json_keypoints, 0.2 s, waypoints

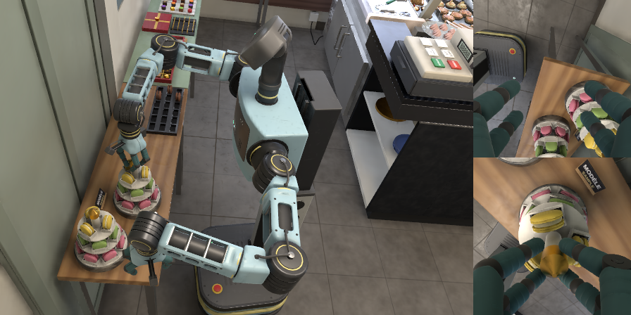R 452 -5 207, 0 0 -100, 64 -77 0, 13, tips 19 -15 131, 19 15 131, -19 15 131, -19 -15 131. L 411 374 241, 2 -21 -98, 99 11 0, 63, tips 19 40 131, 19 -40 131, -19 -40 131, -19 40 131. Base. Camera 378 896 1203, -19 -66 -73, -98 16 11
{"right": {"points": [452.9, -4.8, 326.8, 441.7, 8.0, 206.8, 463.2, -17.7, 206.7], "thumb": [18.8, -15.1, 131.1], "index": [18.6, 14.6, 130.9], "middle": [-18.6, 14.8, 131.2], "ring": [-18.6, -14.7, 131.1]}, "left": {"points": [408.1, 398.3, 358.5, 452.5, 378.4, 241.2, 369.7, 369.0, 241.1], "thumb": [18.5, 39.8, 131.0], "index": [18.6, -39.8, 131.5], "middle": [-18.6, -39.8, 131.5], "ring": [-18.6, 39.6, 131.3]}, "base": [0.0, 0.0, 0.000]}

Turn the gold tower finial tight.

{"right": {"points": [452.9, -4.3, 326.6, 436.2, -1.0, 206.7, 468.7, -8.6, 206.6], "thumb": [19.0, -15.8, 131.0], "index": [18.6, 14.5, 130.9], "middle": [-18.6, 15.3, 131.3], "ring": [-18.6, -14.6, 131.1]}, "left": {"points": [408.1, 398.2, 358.6, 452.5, 378.3, 241.3, 369.7, 368.9, 241.2], "thumb": [18.5, 39.7, 131.4], "index": [18.6, -40.2, 131.5], "middle": [-18.6, -40.2, 131.5], "ring": [-18.6, 40.0, 131.4]}, "base": [0.0, 0.1, 0.000]}
